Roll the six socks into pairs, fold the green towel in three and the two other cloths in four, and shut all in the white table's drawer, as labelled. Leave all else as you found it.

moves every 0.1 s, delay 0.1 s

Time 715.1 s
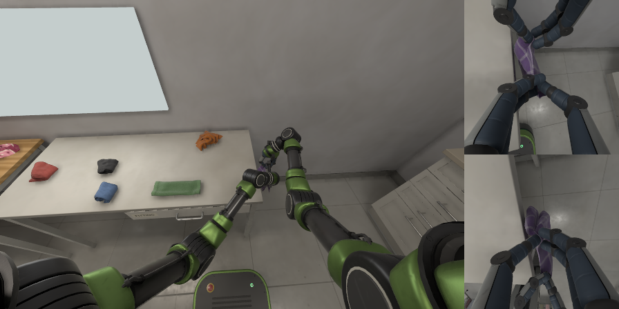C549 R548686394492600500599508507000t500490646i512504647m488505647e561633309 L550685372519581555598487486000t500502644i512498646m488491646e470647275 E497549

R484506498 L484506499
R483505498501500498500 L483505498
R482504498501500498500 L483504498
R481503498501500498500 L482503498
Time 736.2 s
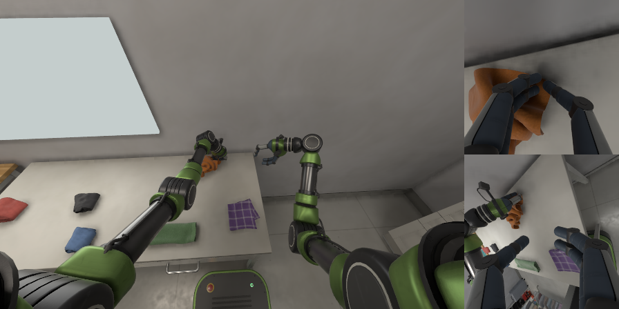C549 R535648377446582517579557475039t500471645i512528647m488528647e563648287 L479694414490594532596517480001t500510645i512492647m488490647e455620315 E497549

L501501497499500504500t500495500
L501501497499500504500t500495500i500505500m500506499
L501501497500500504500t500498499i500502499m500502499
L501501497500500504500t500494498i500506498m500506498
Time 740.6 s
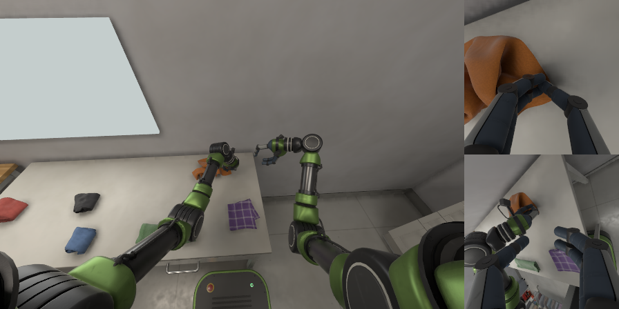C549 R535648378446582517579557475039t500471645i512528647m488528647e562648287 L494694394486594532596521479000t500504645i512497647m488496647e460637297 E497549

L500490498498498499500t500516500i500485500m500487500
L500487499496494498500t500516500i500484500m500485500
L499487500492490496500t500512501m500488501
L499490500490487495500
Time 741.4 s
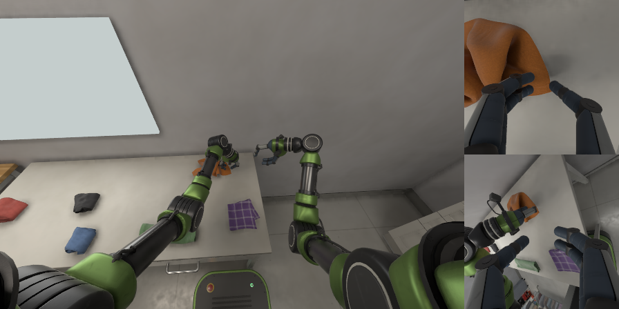C549 R534648377446582517579557475039t500471645i512528647m488528647e562648287 L494689394490599511599510498024t500521646i512480647m488480647e460631304 E497549

L499498499490487493500
L498499499493490495500
L499499498496494496500
hold
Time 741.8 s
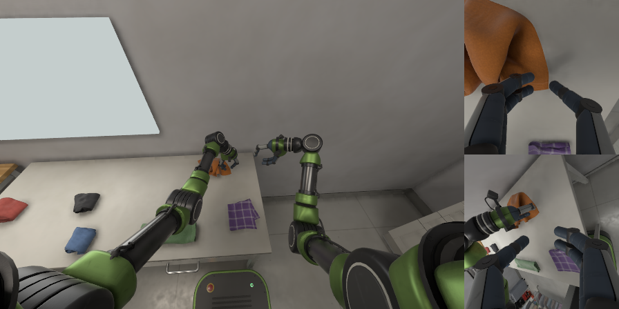C549 R535648377446582517579557475039t500471645i512528647m488528647e562648286 L494689394496600501599504509024t500521646i512480647m488480646e459629307 E497549

hold
L500499499500500500500
hold
hold
hold
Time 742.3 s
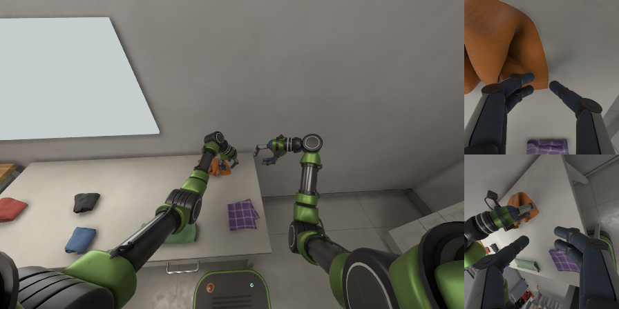C549 R535648377446582517579557475039t500471645i512528647m488528647e562648287 L494689394497600500599503511024t500521646i512480647m488480646e459628307 E497549

L499499498500504500500
L498499497500507500500
L497499496500511500500
L496500496500514499500
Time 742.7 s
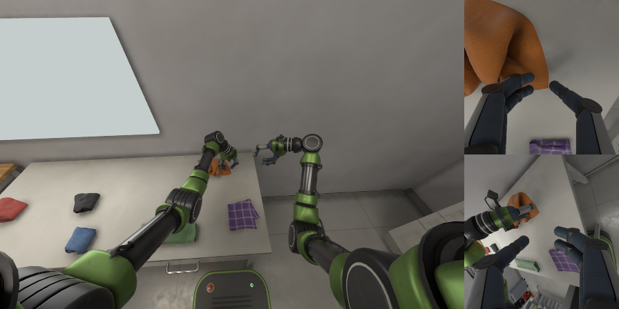C549 R535648377446582517579557475039t500471645i512528647m488528647e562648287 L494689393497600500600503506024t500521646i512480647m488480646e459628308 E497549

L496500495500516499500
L496501495500516499500
L496502494500516500500
L496502495500516500500
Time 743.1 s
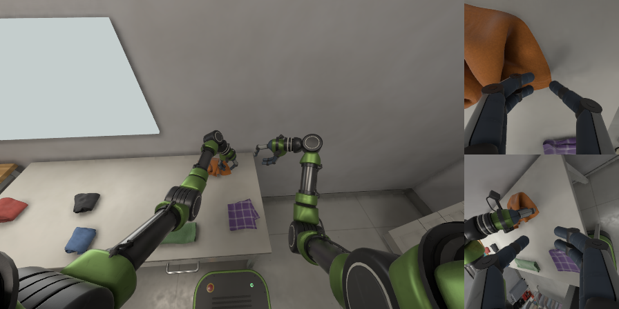C549 R535648377446582517579557475039t500471645i512528647m488528647e562648286 L493689392498600501599502489024t500521646i512480647m488480646e459627309 E497549

L496504495500517500500
L496505495500516500500
L497509496499512500500
L498510497500507500500
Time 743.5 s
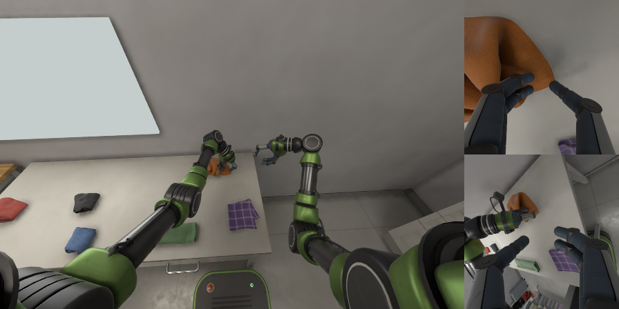C549 R535648377446582517579557475039t500471645i512528647m488528647e562648286 L492691391498600501595502470024t500521646i512480647m488480646e459625311 E497549

L499509498
L499507498
L499504498
hold
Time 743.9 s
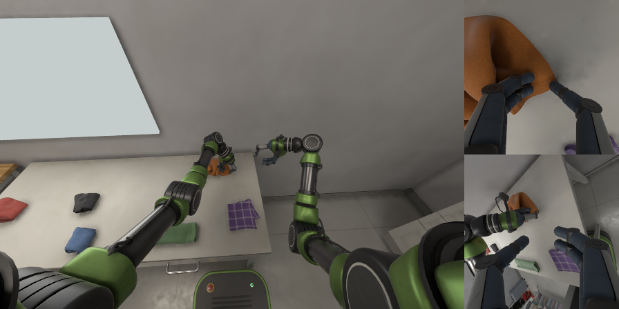C549 R535648377446582517579557475039t500471645i512528647m488528647e562648286 L492694391498600501594502466023t500521645i512480647m488480646e459623312 E497549

hold
hold
L499501499500500501500
L499501498500500502500
hold
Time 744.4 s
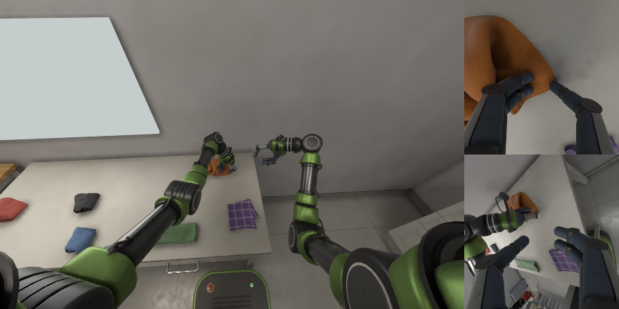C549 R535648377446582517579557475039t500471645i512528647m488528647e562648287 L492694391497600501594503466024t500521645i512480647m488480646e459623313 E497549

hold
hold
Lt500496500i500504500m500504500
Li500505500m500505500
Lt500496500
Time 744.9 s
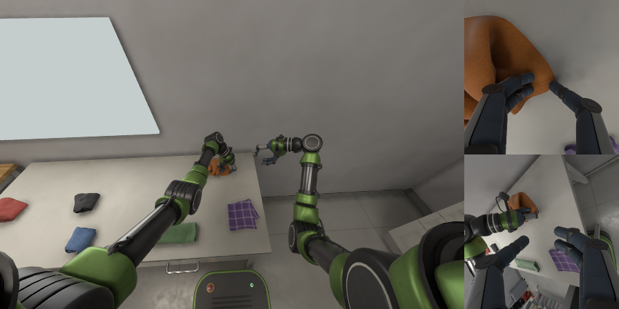C549 R535648377446582517579557475039t500471645i512528647m488528647e562648287 L492694391497600501594503466018t500518645i512483647m488483647e459623313 E497549

Lt500496500i500505500m500505500
Lt500496500i500505500m500505500
Lt500496500i500505500m500505500
Lt500496501i500505500m500505500
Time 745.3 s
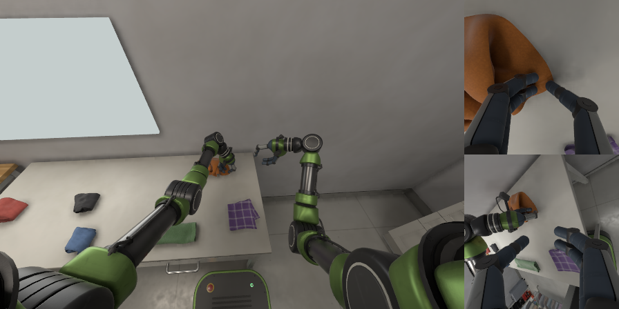C549 R534648377446582517579557475039t500471645i512528647m488528647e562648287 L492694391497600501594504466008t500514645i512488647m488488647e459623313 E497549

Lt500496501i500505500m500505500
Lt500496501i500505500m500505500
Lt500495500i500505500m500505500
Lt500495500i500505500m500505500
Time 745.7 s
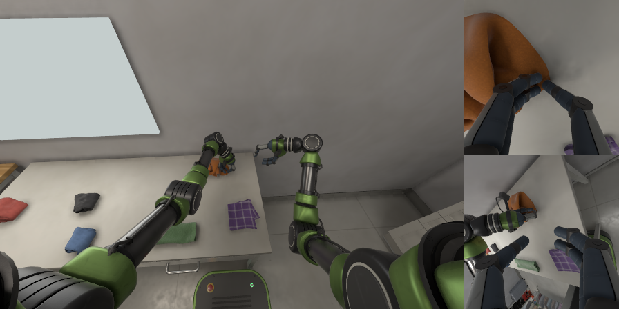C549 R534648378446582517579557475039t500471645i512528647m488528647e562648287 L492694391497600501594504466000t500509646i512493647m488493647e459623313 E497549

Lt500495500i500505500m500505500
Lt500495500i500505500m500506500
Lt500498499i500502499m500502499
Lt500494497i500505497m500506497
Lt500491496i500508496m500508496
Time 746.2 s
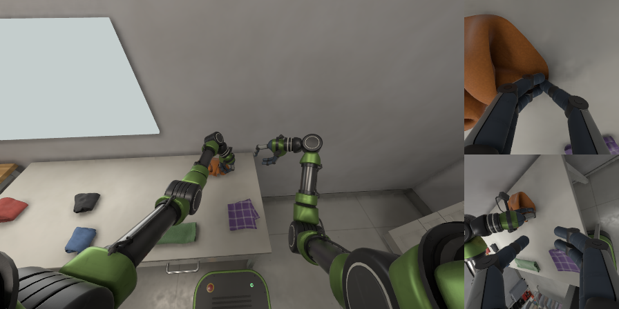C549 R535648378446582517579557475039t500471645i512528647m488528647e562648287 L492694391496600501594504466000t500506646i512496648m488496648e459623313 E497549

Lt500490496m500509497
Lm500508497
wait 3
L499499498
L499496498
L499493499
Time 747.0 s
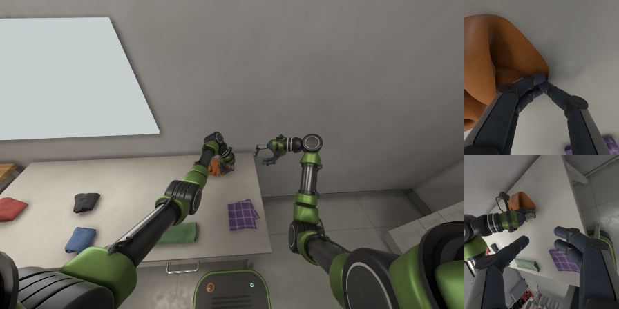C549 R535648377446582517579557475039t500471645i512528647m488528647e562648287 L492694391496600501594504466000t500504645i512497647m488497647e459623313 E497549

L498491499
L495492500500499500500
L492494501500497499500
L489496502
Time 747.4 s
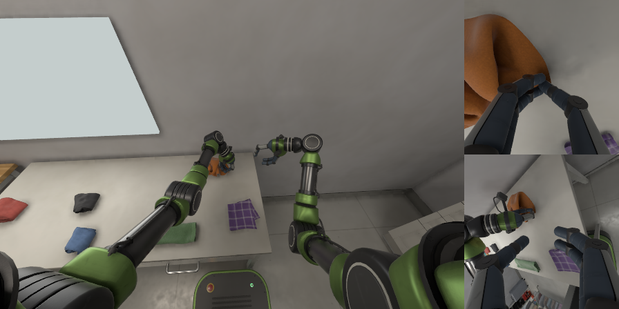C549 R535648377446582517579557475039t500471645i512528647m488528647e562648286 L491692391496600501594504466000t500504645i512497647m488497647e459623312 E497549

L489498502500497498500
L490499501500497499500
L493499501
hold
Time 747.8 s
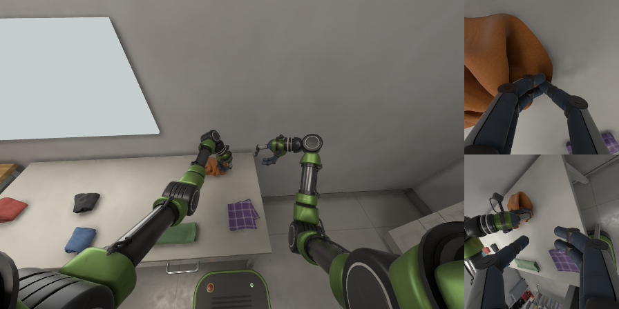C549 R535648377446582517579557475039t500471645i512528647m488528647e562648286 L488691392498600501595502470000t500504645i512497647m488497647e457624312 E497549

hold
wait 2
L499499498t500488494i500511495m500510495
Lt500486492i500513494m500513494
Lt500485492
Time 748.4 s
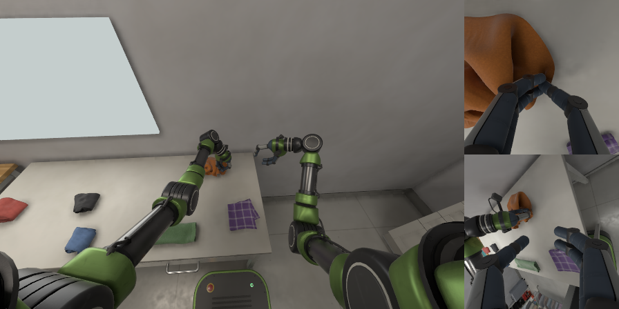C549 R535648377446582517579557475039t500471645i512528647m488528647e562648286 L487691392498600501596503471000t500503645i512498646m488498647e456624312 E497549

hold
L498496498
L497492497
L495487495
L493482492
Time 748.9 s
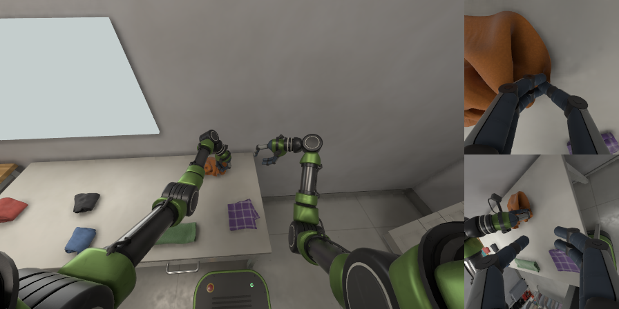C549 R535648377446582517579557475039t500471645i512528647m488528647e562648286 L486690392498600501596503471000t500503645i512498646m488498647e456625311 E497549

L491478490
L490475489
L490474490
L491475491
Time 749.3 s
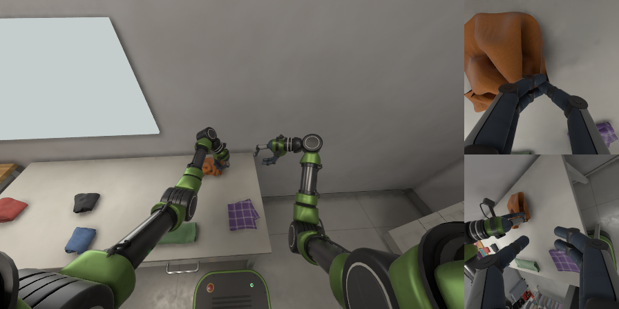C549 R535648377446582517579557475039t500471645i512528647m488528647e562648286 L484684389498600501596502471000t500503645i512498646m488498647e455628308 E497549

L493480493
L495486494
L497492496
Lt500502501i500498500m500498500
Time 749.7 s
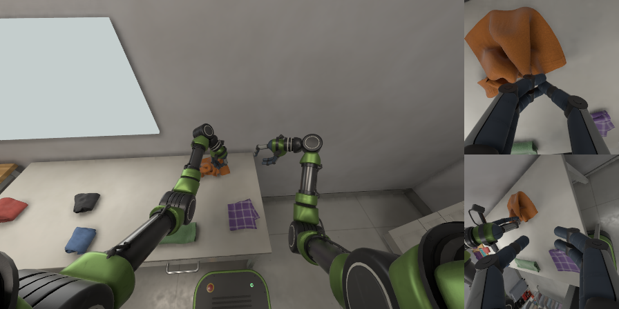C549 R535648377446582517579557475039t500471645i512528647m488528647e563648287 L482677387498600501596503471000t500503645i512498646m488498647e454630306 E497549

hold
Li500498500m500498500
hold
hold
Lm500501499
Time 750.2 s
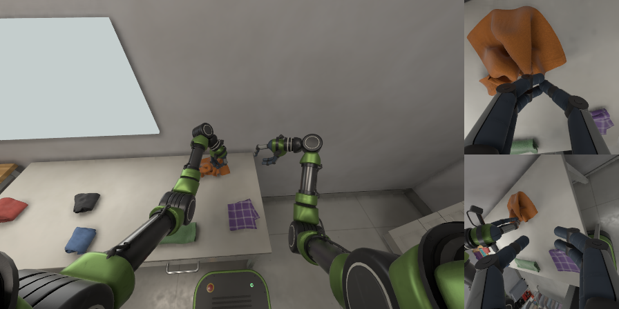C549 R535648377446582517579557475039t500471645i512528647m488528647e562648287 L482676387498600501596503471000t500504645i512496646m488496647e453630306 E497549

hold
hold
Lt500499499i500501499
hold
hold
Lt500499499i500502499m500502499
Lt500498499
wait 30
R503501498501500501500 L501503501500499499500
R507503497501501503500 L503507503
R512506495502501505500 L505512506
R516508494502502507500 L507515507500498499500
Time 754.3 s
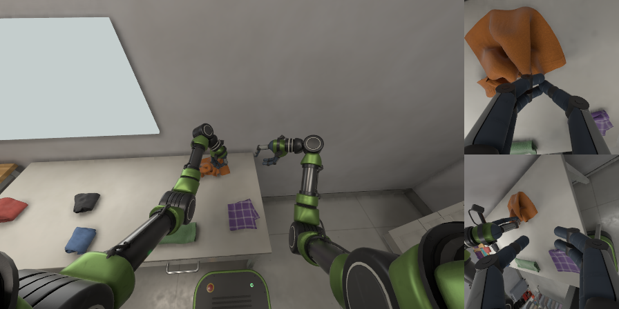C549 R536648377445581518577558475039t500471645i512528647m488528647e563648286 L482678388498600500596502471000t500504645i512496646m488496646e454630307 E497549

R518510494503502507500 L508517508
R518510494503502508500 L508517508500498499500
R517511494503502507500 L506515507500498499500
R517511494502502508500 L505514505
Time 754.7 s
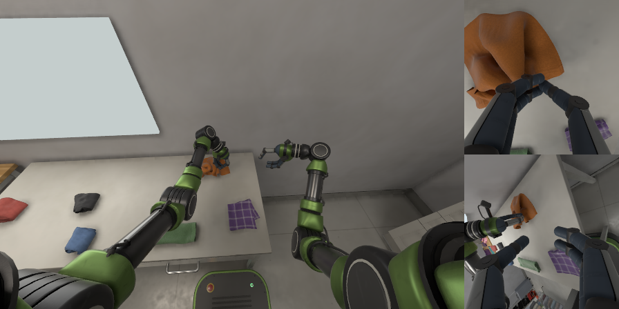C549 R541652375438576521572565476039t500471645i512528647m488528647e564650282 L485683391499600500596501473000t500504645i512496646m488496646e455627309 E497549

R517511494502502507500 L504513504500498499500
R517511494502502507500 L503511503
R517511494503502507500 L502511502
R517511494503502507500 L502509502
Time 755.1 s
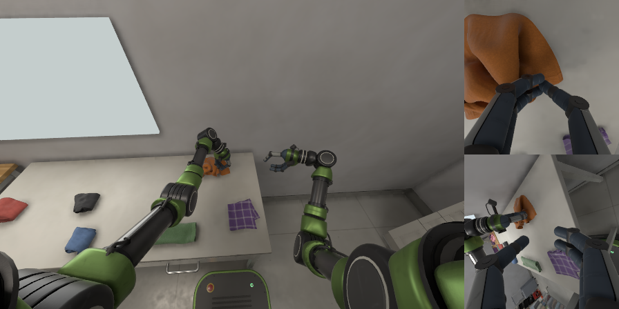C549 R547656374433570525565572476039t500471645i512528647m488528647e566651278 L486688392500600499597500475000t500504645i512496646m488496646e455625311 E497549

R516512494503502507500 L502509502
R516512494503502507500 L501508501
R516513494503502507500 L501508500
R516513494503501506500 L500507500
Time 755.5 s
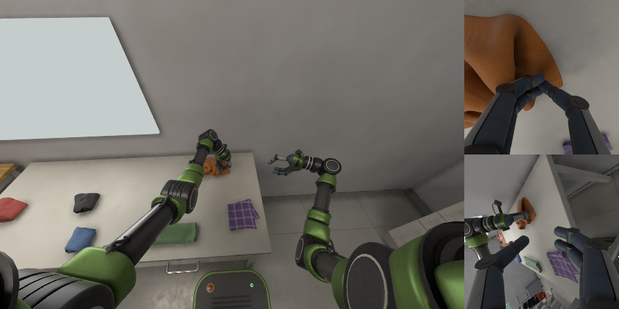C549 R553660372428563529559578477039t500471645i512528647m488528647e567652275 L487691393500600499597500475000t500504645i512496646m488496646e456623313 E497549

R515513494503501506500 L500506500
R514512495502501506500 L500505500
R512510496502502505500 L500503500t500494498i500507498m500507498
R509507497502501504500 L500502499t500489495i500511496m500511496
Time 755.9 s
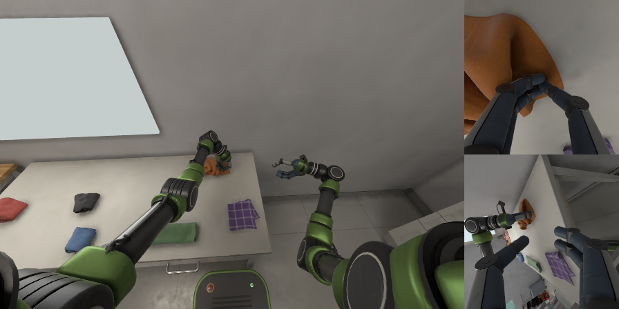C549 R558664371424557532552583478039t500471645i512528647m488528647e568652273 L487694394500600500597500475000t500504645i512496646m488496646e456621314 E497549

R505504497501501502500 Lt500485493i500514495m500514495
Lm500513494
hold
R499499499500500500500 Li500512494
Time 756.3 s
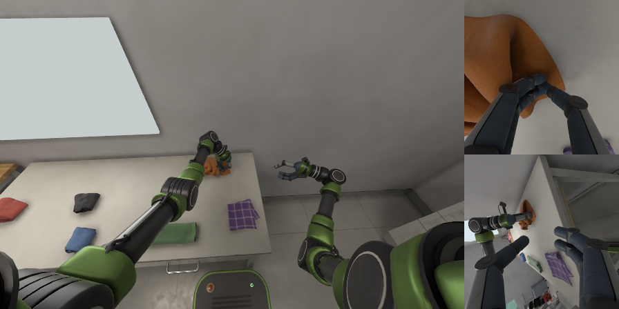C549 R560666371423554533550584479039t500471645i512528647m488528647e569653273 L487694394500600500597500475000t500503645i512499647m488499647e456621315 E497549

hold
L499500498
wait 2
R500501499 L503500497
R501503498501500501500 L507500495
R502506497501501502500 L513500493
R503508497501501503500 L516500492
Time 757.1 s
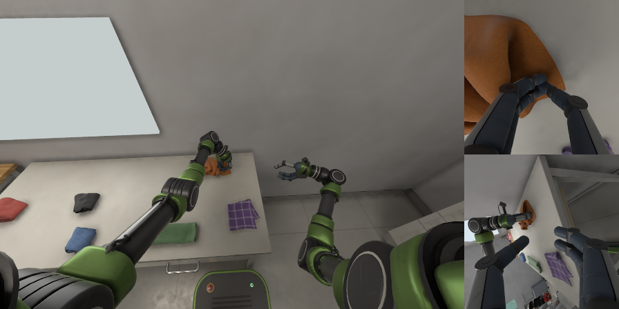C549 R560666370422553533549585479039t500471645i512528647m488528647e569653273 L489694393500600500597500475000t500503645i512499646m488499646e457621314 E497549

R503509497501501503500 L518500491
R503509497 L519500491500499500500
R502510497501501502500 L520500492500498500500
R501510496501501503500 L520500492500497500500
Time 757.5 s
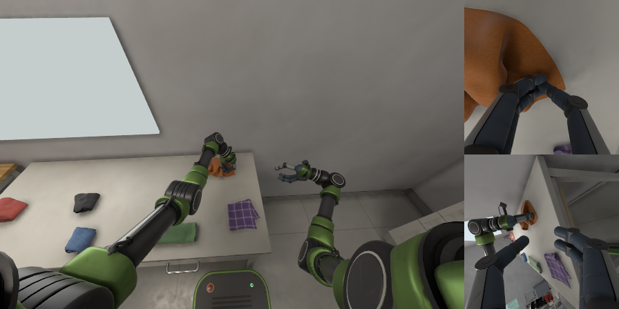C549 R561669370421551535546586479039t500471645i512528647m488528647e569653272 L495694391500600500597500476000t500503645i512499646m488499646e459623312 E497549

R501510496502500503500 L520500492501497500500
R501510497502500503500 L520500492500497500500
R501509497502500502500 L519500492500497499500
R501510498501501502500 L520500492500497499500
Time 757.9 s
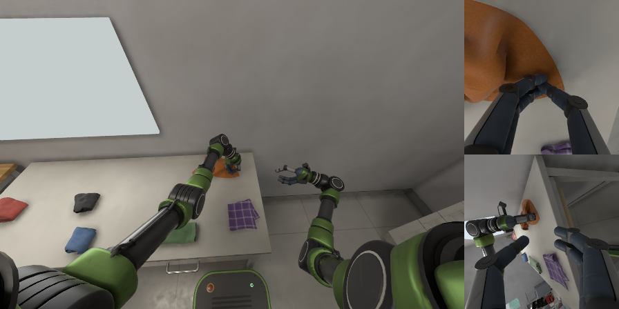C549 R562673369419547536543588481039t500471645i512528647m488528647e570653272 L502694389500600500598500480000t500503645i512499646m488499646e463625310 E497549

R501510497501501503500 L520500492500497499500
R501510497501501503500 L520500492500497500500
R501510497501501503500 L520500493500497500500
R501510497501500502500 L520500493500497500500
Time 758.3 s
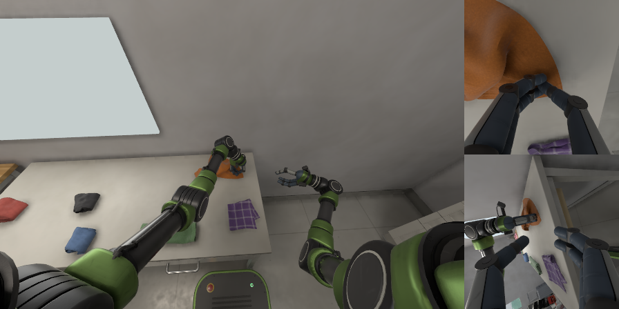C549 R562676368418544537540590482039t500471645i512528647m488528647e570653272 L508694387500600500598500482000t500503645i512499646m488499646e465626309 E497549

R501510498501500502500 L519500493500497500500
R501510498502500503500 L520500493500497500500
R501510498502501503500 L520500493500497500500
R500510498502501503500 L520500493501497500500
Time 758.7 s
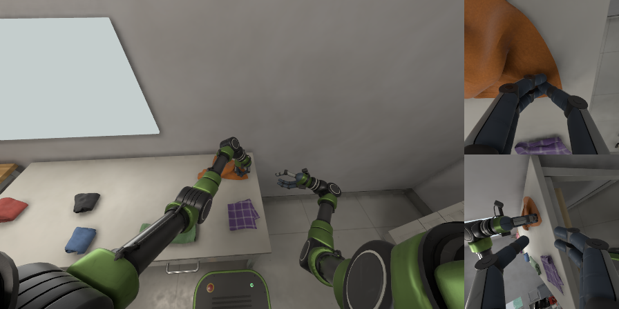C549 R563680368417541538537591483039t500471645i512528647m488528647e570652272 L515694385500600500599500486000t500503645i512499646m488499646e468626307 E497549

R500510498501501502500 L520500493501497500500
R500510497501501502500 L520500494500497500500
R500510497501501503500 L520500494500497499500
R500511498 L520500494500497499500
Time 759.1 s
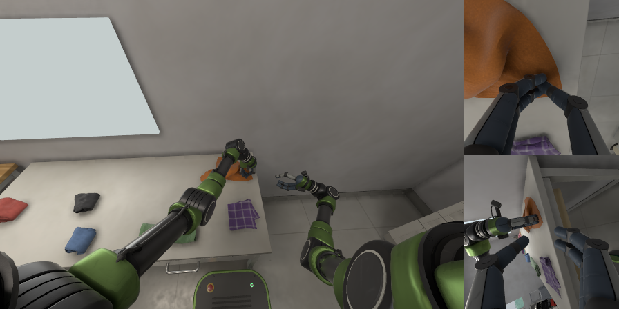C549 R563683367416538540534593484039t500471645i512528647m488528647e571652273 L522694383499600500599501489000t500503645i512499646m488499646e471626306 E497549

R500511498501500503500 L520500494500497499500
R500511498501500502500 L520500494500497500500
R500511498502500503500 L520500494500497500500
R499510499 L519500494500497500500
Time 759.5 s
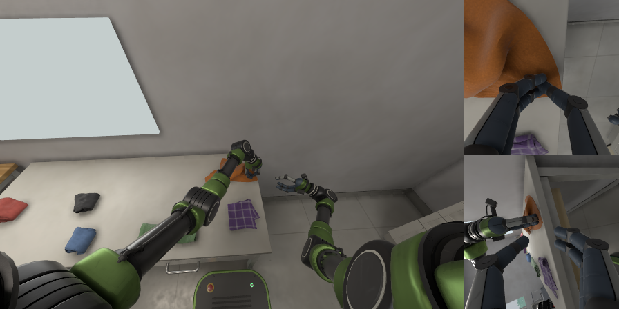C549 R563687367415534540531594485039t500471645i512528647m488528647e572651275 L528694382500600500600500492000t500503645i512499646m488499646e474625306 E497549

R499509499501501502500 L516500495
R499506499 L512500496500498500500
hold
L503500498
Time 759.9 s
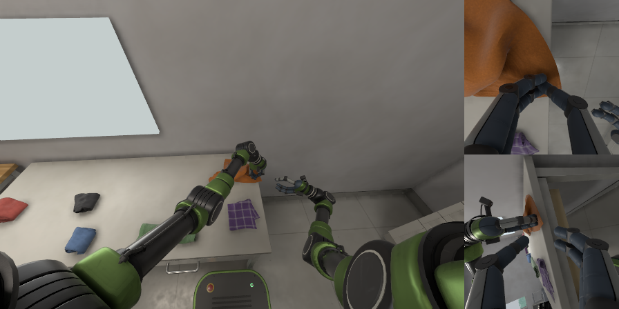C549 R563690367415532542529595486039t500471645i512528647m488528647e573651276 L534694381500600500600500495000t500503645i512499646m488499646e477623306 E497549

R499500499
hold
hold
hold
L501500498
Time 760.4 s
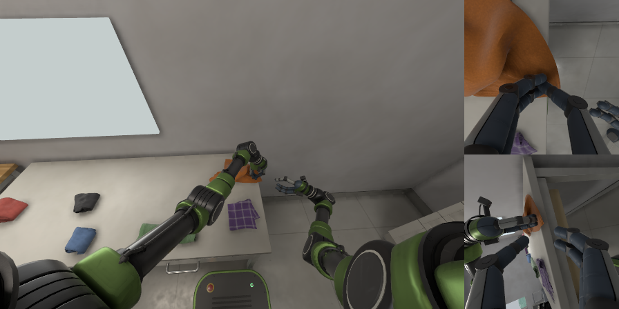C549 R563691367415532542529595486039t500471645i512528647m488528647e574650277 L534694381500600500600500496000t500503645i512499646m488499646e477623306 E497549

L503500498
L505500499
L507500499
L506500499
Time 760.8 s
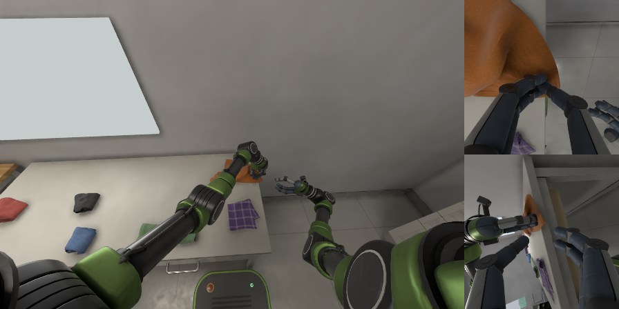C549 R563691367415532542529595486039t500471645i512528647m488528647e574650277 L536694381500600500600500495000t500503645i512499646m488499646e479621307 E497549

L505500499
hold
hold
hold
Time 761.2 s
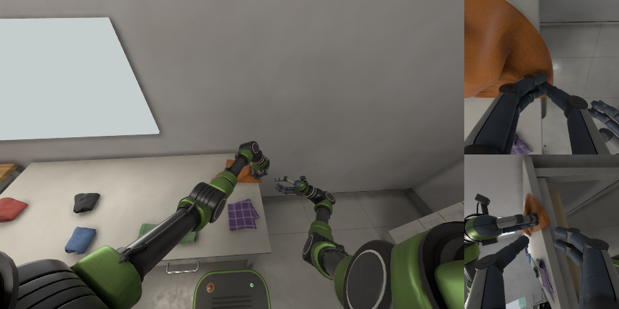C549 R563691367415532542529595486039t500471645i512528647m488528647e573650277 L537694381500600500600500495000t500503645i512499646m488499646e479620307 E497549

hold
hold
L499494499t500488494i500510495m500509495
L499488498t500501498i500497499m500497499
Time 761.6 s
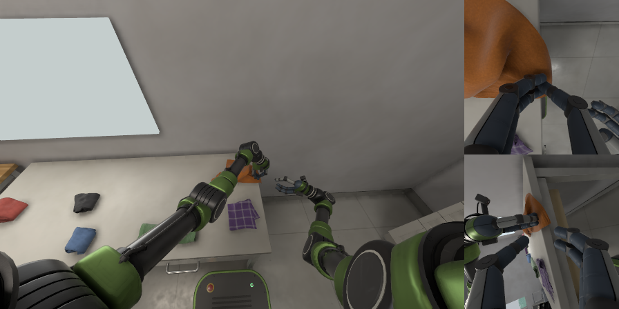C549 R563691367415532542529595486039t500471645i512528647m488528647e573650276 L537694381500600500600500495000t500503645i512499646m488499646e479620307 E497549

L498480498t500516500i500484500m500484500
L496475498501499499500t500521501i500477501m500478501
L492474498500498497500i500481501m500481501
L487475497500497495500t500515501i500484500m500484500
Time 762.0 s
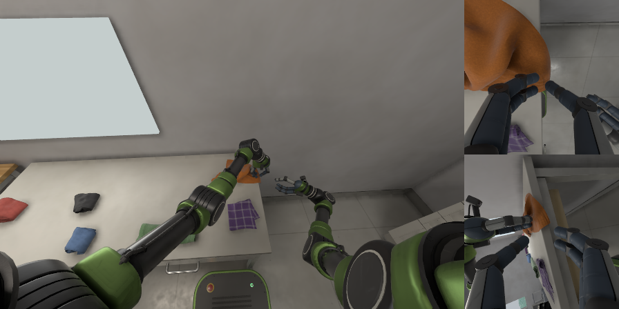C549 R563691367415532542529595486039t500471645i512528647m488528647e573651276 L537687381501600500600499496023t500521645i512480647m488481647e478624305 E497549

L483478496500496493500m500491500
L480479495500495492500i500495500
L478480494500495492500
L477481495500495492500
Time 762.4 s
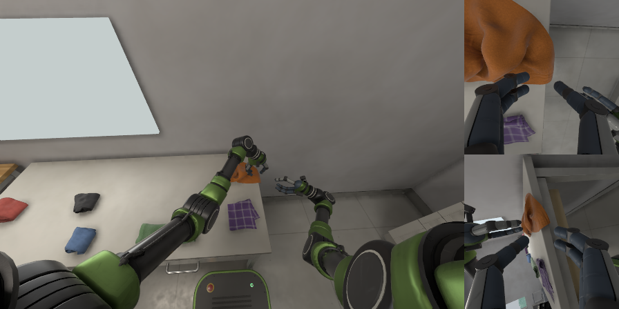C549 R563691367415532542529595486039t500471645i512528647m488528647e574650276 L531680379509600501600491501039t500529646i512472647m488472647e471631300 E497549

L477482495500495493500
L477482496500495493500
L477483496500495493500
L477482497500495493500
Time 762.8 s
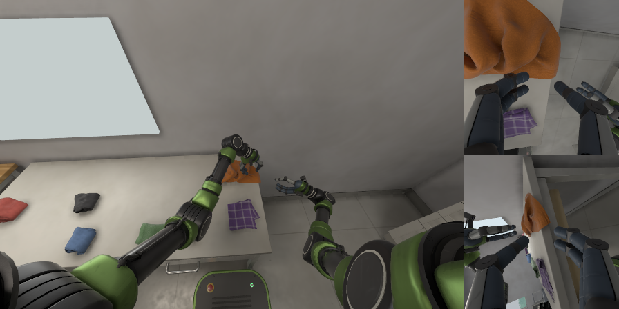C549 R563691367415532542529595486039t500471645i512528647m488528647e574650276 L525675378516599501598484506040t500529646i512472647m488472647e467635297 E497549

L476484496500495493500
L476484496501495493500
L475485496501495493500
L475485497501495493500
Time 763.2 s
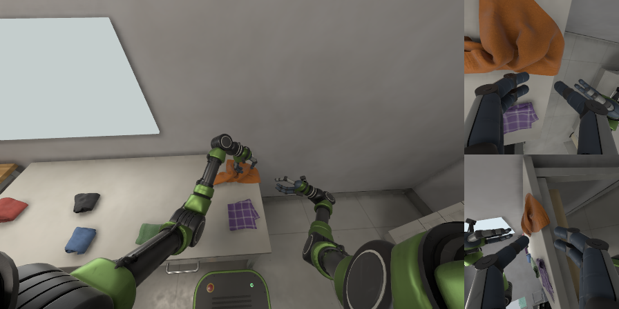C549 R564691367415532542529595486039t500471645i512528647m488528647e574650277 L517670378524597503596475512040t500529646i512472647m488472647e461639294 E497549

L474486497501495494500
L475488497501495494500
L478490498501496495500
L484493498500497496500
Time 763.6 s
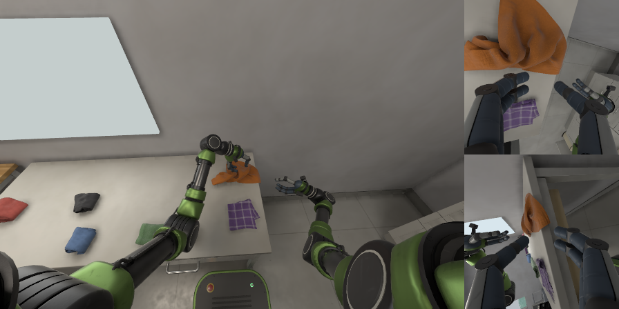C549 R564691367415532542529595486039t500471645i512528647m488528647e574650277 L509665377532595506593468518040t500529646i512472647m488472647e455643290 E497549

L490495499
L496497498500499499500
hold
hold
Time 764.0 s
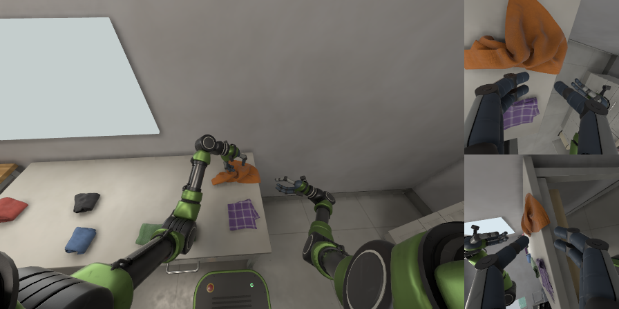C549 R564691367415532542529595486039t500471645i512528647m488528647e574650277 L507664377533594507592466519040t500529646i512472647m488472647e454644289 E497549

L499500499
hold
R498500500500499499500t500492500i500508500m500509500
R496502503499497497500t500490500i500510500m500510500 L499499499
R493504506498496494500m500509500
